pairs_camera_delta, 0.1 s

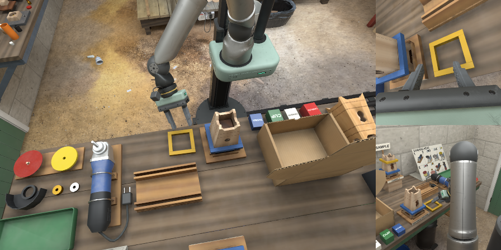R -24 -3 738, 34 88 33, -90 20 39, 57. Base. Camera 712, -5 -48 -87

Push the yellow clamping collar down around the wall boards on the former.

position x=-4 y=+13 z=-1 rotation rx=+2.0 ry=-9.0 rz=+1.4 grip=+40 | base forward=+0 left=+0 turn_left=+0.0
